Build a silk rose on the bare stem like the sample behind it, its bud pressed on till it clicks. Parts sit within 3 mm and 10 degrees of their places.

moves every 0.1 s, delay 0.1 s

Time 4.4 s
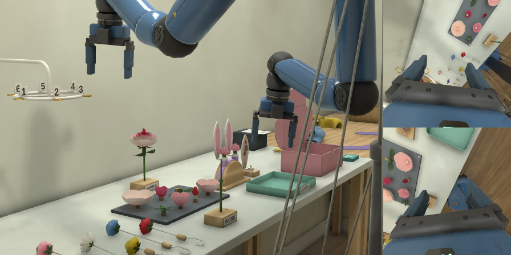C509 R558579663492599509600508495094e595534586 L445527633495599511595508471094e491500566

hold
L500500500501500501500
L500499501503500502500
L499499501506500504500
L498499502509500506500
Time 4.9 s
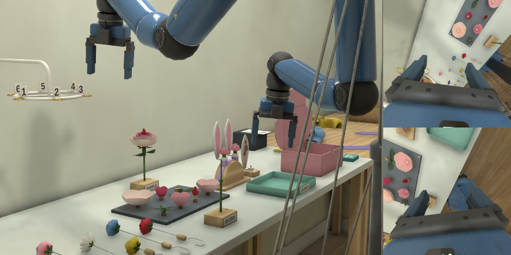C509 R557579663492599509600508495094e595534586 L445527633493599514595511471094e491501566

L499500502510500507500
L499499502509500507500
L499499501507500505500
L499499501505500503500
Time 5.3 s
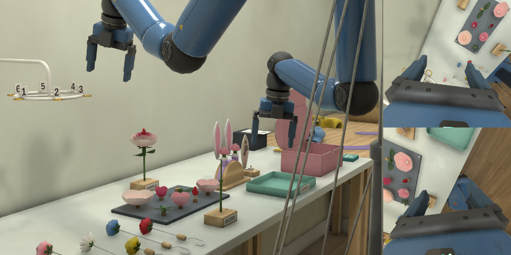C509 R558579663492599509600508495094e595534586 L444526634483595528593525474094e495508561

L499500501503500502500
hold
hold
hold
B502496500
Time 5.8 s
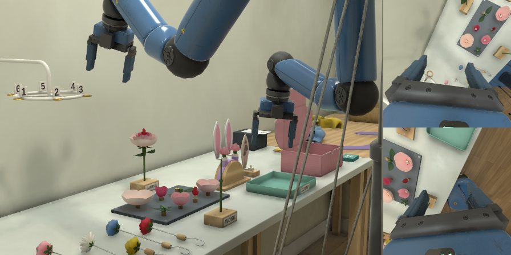C509 R557579663492599509600508495094e595534586 L444526635481593531593528475094e496510559

B505484500
B510469500
B515457499
B518450499
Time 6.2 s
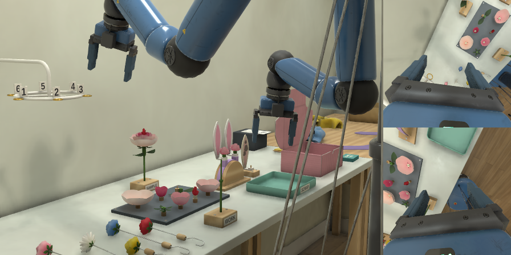C509 R559578668493599510600508495094e596534593 L445526639481593532593528475094e497510565

B518448499
B517452499
B514461500
B509474500
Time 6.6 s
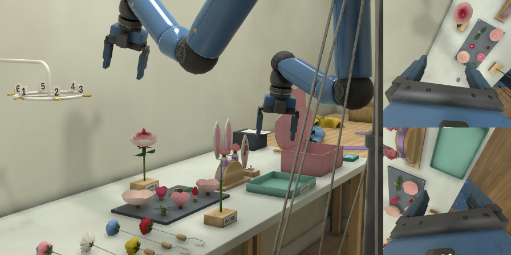C509 R565580695492599508600508495094e601534616 L452527667481593531593528474094e503510589

B503489500
hold
hold
L500499497501500500500
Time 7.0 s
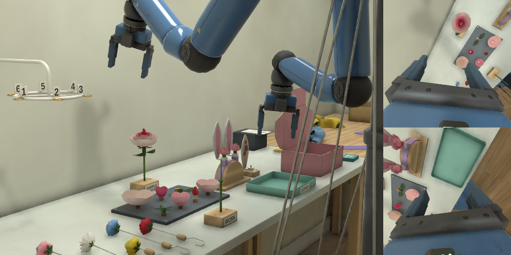C509 R566579701492599508600508495094e603534624 L453527673481593531593528474094e504510597

hold
hold
hold
hold
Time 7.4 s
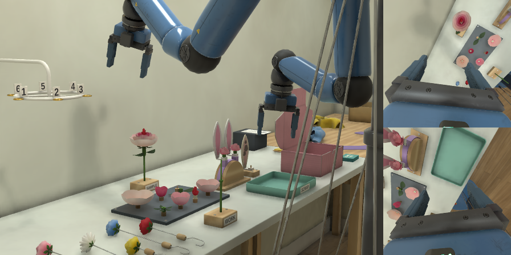C509 R566579700492599509600508495094e603534623 L453526672481593532593528474094e504510596

hold
hold
R493499498502497500470 L494496490502498502500
R486501499503493500500 L488492483505496504500
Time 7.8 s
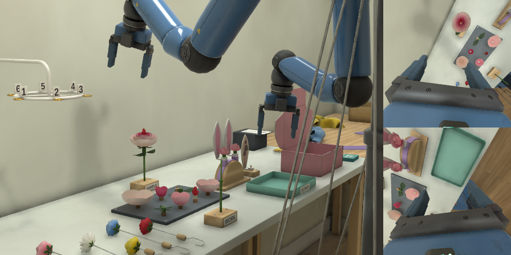C509 R566579700492599509600508495094e603534623 L453526672481593532593528474094e504510596

R478503500505489500500 L482489476507494506500
R472503500506487500500 L478486470508493508500
R469503499507485500500 L476484466509493508500
R468504498507484501500 L476484465509492508500
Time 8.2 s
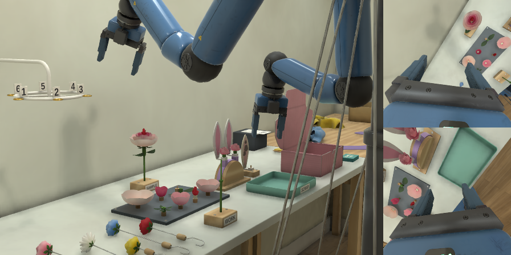C509 R557580700491599514599508510064e604534625 L445522662470587539591538485094e505516588

R468505498507484501500 L476485465509492508500
R468506498508484501500 L478486468508493508500
R465507498507484501500 L483488476506494506500
R462510498506486502500 L488492484504496504500
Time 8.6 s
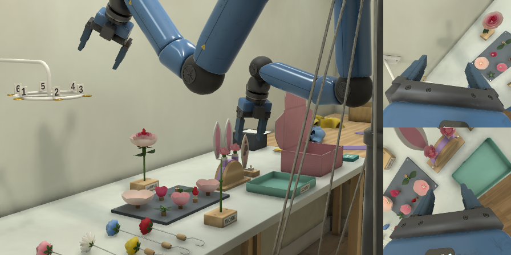C509 R543583700486596523593505535064e605535628 L435515647455577546587550502094e505521578

R456514498506487503500 L493496490503498503500
R452517497506487503500 L496498495
R451520497506487504500
R452523496506487504500 L499499499500499500500
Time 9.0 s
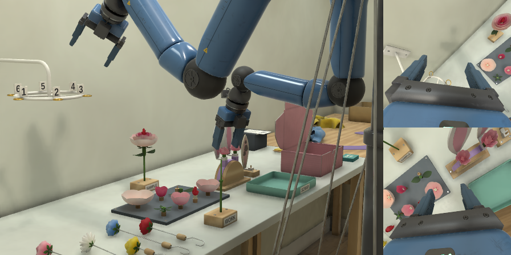C509 R523589699478593528584503555064e600535634 L431513642450572548584553508094e506523575

R453524496505487504500
R454524496505487504500
R457524497505487503500
R462523497505488503500
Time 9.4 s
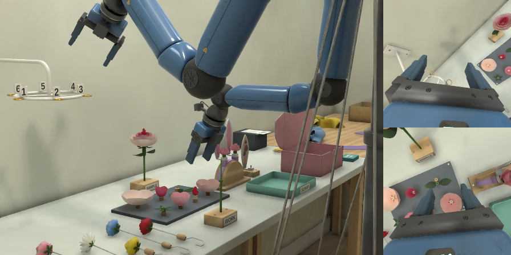C509 R502599697467589531571502571064e590535640 L431512641450572547584553508094e506523575

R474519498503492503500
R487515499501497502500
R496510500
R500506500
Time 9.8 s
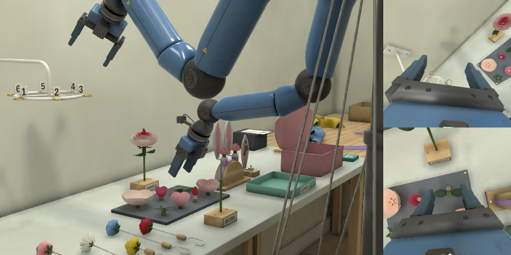C509 R490608696461587531561500579064e581534644 L431512642450572547584553508094e506523575

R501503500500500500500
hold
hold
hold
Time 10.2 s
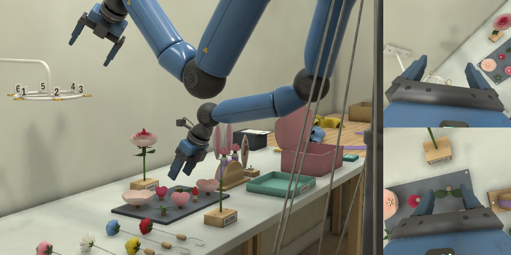C509 R490610696460587531561500579064e581533644 L431512641450572547584553508094e506523575

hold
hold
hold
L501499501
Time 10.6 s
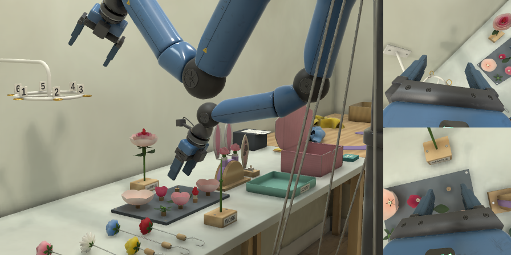C509 R490610696460587531561500579064e581533644 L431512642450572547584553508094e506523575

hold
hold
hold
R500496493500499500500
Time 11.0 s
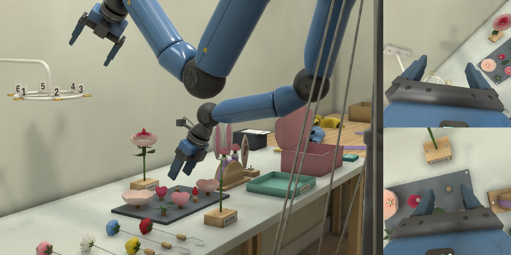C509 R490610696460587531561500579064e581533644 L431512642450572547584553508094e506523575

R499492485500497500500
R499491475500495500500
R498491467500493500500
R498495467500493500500
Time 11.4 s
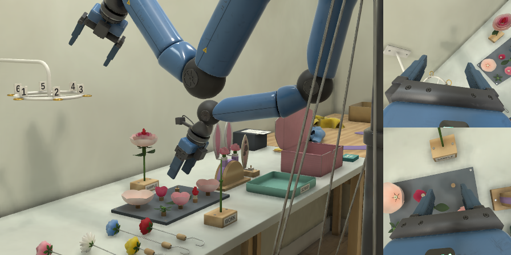C509 R489607690459587529558500582064e584534642 L431512642450572547584553508094e506523575

R498502472500493500500
R499507481
R499508490 L500500500
R499507497
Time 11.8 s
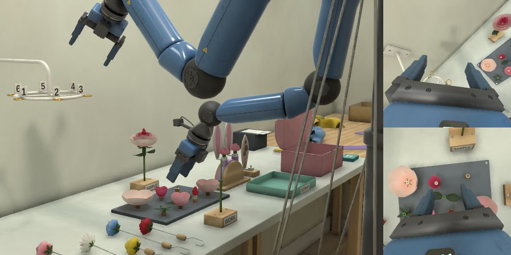C509 R488607678457587525550500587064e587535640 L431512642450572547584553508094e506523575

R500504499
R500502500
hold
hold
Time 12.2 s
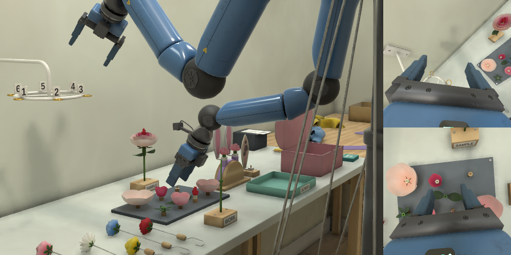C509 R488610677457587525550500586064e586535640 L431512642450572547584553508094e506523575

hold
hold
R500500498500500500460
R500501496500500500460
R500502494500500500460
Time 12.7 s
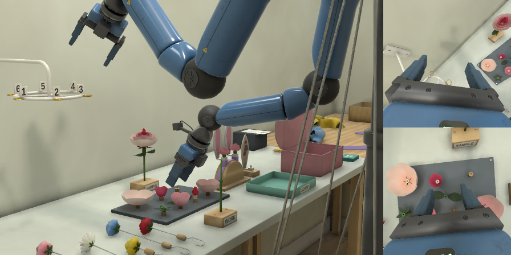C509 R488610676457587525550500587064e586535640 L431512642450572547584553508094e506523575

R500503494
R500504495
R500506496500500500472
R500508497
